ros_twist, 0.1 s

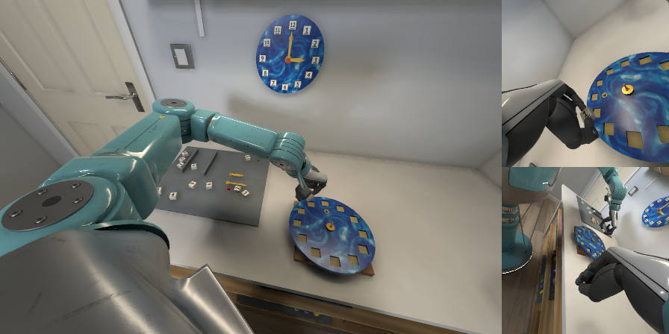R 502 -260 143, 0 0 -100, 0 100 0, 0, tips 11 42 121, 22 48 125, 3 51 126. L 515 185 85, -2 0 -100, -95 30 2, 9, tips 18 -30 107, 18 -62 108, 7 -44 63. Base. Head 47 41. Camera 154 62 502, 52 55 -66, 73 -68 0

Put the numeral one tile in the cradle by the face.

right_twist: {linear: {x: 0.000, y: 0.000, z: 0.000}, angular: {x: 0.00, y: 0.00, z: 0.00}}
right_gripper: {position: 0.000}
right_thumb: {thumb_x: 0.000, thumb_y: 0.000, thumb_z: 0.000}
right_index: {index_x: 0.000, index_y: 0.000, index_z: 0.000}
right_middle: {middle_x: 0.000, middle_y: 0.000, middle_z: 0.000}
left_twist: {linear: {x: 0.141, y: -0.139, z: -0.008}, angular: {x: 0.02, y: -0.08, z: 1.55}}
left_gripper: {position: 0.000}
left_thumb: {thumb_x: 0.000, thumb_y: 0.000, thumb_z: 0.000}
left_index: {index_x: 0.000, index_y: 0.000, index_z: 0.000}
left_middle: {middle_x: 0.000, middle_y: 0.000, middle_z: 0.000}
cmd_vel: {linear: {x: 0.000, y: 0.000}, angular: {z: 0.00}}
head: {pan: 0.00, tilt: 0.00}
